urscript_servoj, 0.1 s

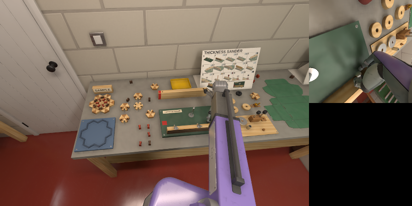R joints -3 81 144 -12 -103 48, 569 17 47, -71 25 -66, 33 -72 -62, 10, tips 15 28 122, 15 69 123, 6 36 86, -9 31 78, -18 32 70. Torso joints 697. Base. Camera 27 196 829, 57 20 -80, 33 -94 0
servoj([-0.0584, 1.4061, 0.144, -0.2176, -1.8031, 0.8389])
rq_move(228)
set_thumb([0.015, 0.028, 0.122])
set_index([0.015, 0.069, 0.123])
set_middle([0.006, 0.036, 0.086])
set_ring([-0.009, 0.031, 0.078])
set_little([-0.018, 0.032, 0.070])
set_torso([0.697])
set_base([0.000, 0.000, 0.0000])

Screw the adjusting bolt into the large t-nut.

servoj([-0.0568, 1.4055, 0.144, -0.2149, -1.8039, 0.8364])
rq_move(226)
set_thumb([0.016, 0.027, 0.122])
set_middle([0.006, 0.036, 0.087])
set_ring([-0.009, 0.032, 0.078])
set_little([-0.018, 0.033, 0.070])
